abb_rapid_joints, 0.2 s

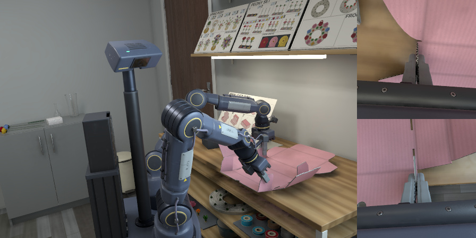R joints 3 5 28 122 -44 33 35, 435 -117 62, 53 16 -83, 28 -96 0, 2. L joints -17 40 -13 65 -13 76 27, 578 177 46, 3 1 -100, 28 -96 0, 2. Torso joints 319. Base. Camera -62 -1096 579, 18 96 -24, 98 -20 -8
T_ROB_R: MoveAbsJ [3.5,5.1,27.8,122.3,-43.8,33.4,34.5], vmax, fine, tool0;
T_ROB_R: g_MoveTo 2.5;
T_ROB_L: MoveAbsJ [-17.4,40.4,-12.7,65.2,-13.0,76.3,27.0], vmax, fine, tool0;
T_ROB_L: g_MoveTo 2.5;
Set_torso [318.6];
Set_base [0.0,0.0,0.0];

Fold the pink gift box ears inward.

T_ROB_R: MoveAbsJ [5.0,16.0,33.5,106.5,-36.9,55.5,27.4], vmax, fine, tool0;
T_ROB_R: g_MoveTo 3.5;
T_ROB_L: MoveAbsJ [-22.6,33.5,-15.1,77.5,-18.8,63.3,32.2], vmax, fine, tool0;
T_ROB_L: g_MoveTo 3.5;
Set_base [0.0,-0.2,0.0];
